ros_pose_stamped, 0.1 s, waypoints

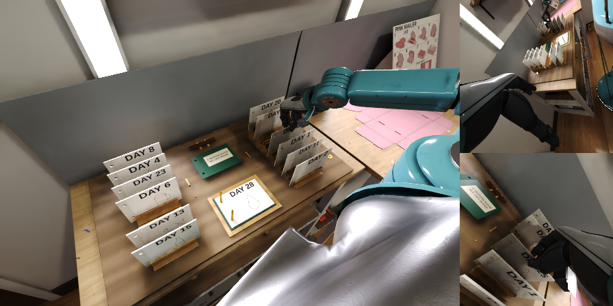R 368 -543 948, -4 -17 -99, 98 -20 -1, 0, tips 16 42 124, 22 55 125, 3 54 125. L 361 330 1055, 0 0 -100, -49 87 0, 96, tips 15 12 123, 21 -106 124, 4 -106 125. Base. Head -42 48. Camera 118 -53 1388, 50 -45 -74, -67 -74 0
right_pose: {position: {x: 0.3676, y: -0.5428, z: 0.9484}, orientation: {x: 0.771, y: 0.631, z: -0.068, w: 0.053}}
right_gripper: {position: 0.0000}
right_thumb: {thumb_x: 0.0159, thumb_y: 0.0418, thumb_z: 0.1238}
right_index: {index_x: 0.0217, index_y: 0.0546, index_z: 0.1250}
right_middle: {middle_x: 0.0031, middle_y: 0.0544, middle_z: 0.1248}
left_pose: {position: {x: 0.3614, y: 0.3301, z: 1.0552}, orientation: {x: -0.255, y: 0.967, z: 0.000, w: 0.001}}
left_gripper: {position: 0.0960}
left_thumb: {thumb_x: 0.0152, thumb_y: 0.0120, thumb_z: 0.1231}
left_index: {index_x: 0.0212, index_y: -0.1057, index_z: 0.1242}
left_middle: {middle_x: 0.0041, middle_y: -0.1062, middle_z: 0.1253}
base: {forward: 0.0000, left: 0.0000, turn_left: 0.000}
head: {pan: -0.738, tilt: 0.831}

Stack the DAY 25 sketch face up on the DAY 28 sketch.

right_pose: {position: {x: 0.3749, y: -0.5375, z: 1.0007}, orientation: {x: 0.770, y: 0.631, z: -0.096, w: 0.021}}
right_thumb: {thumb_x: 0.0178, thumb_y: 0.0583, thumb_z: 0.1169}
right_index: {index_x: 0.0208, index_y: 0.0460, index_z: 0.1215}
right_middle: {middle_x: 0.0042, middle_y: 0.0460, middle_z: 0.1208}
left_pose: {position: {x: 0.3611, y: 0.3300, z: 1.0551}, orientation: {x: -0.259, y: 0.966, z: 0.001, w: 0.002}}
base: {forward: 0.0000, left: 0.0002, turn_left: 0.000}
head: {pan: -0.732, tilt: 0.832}
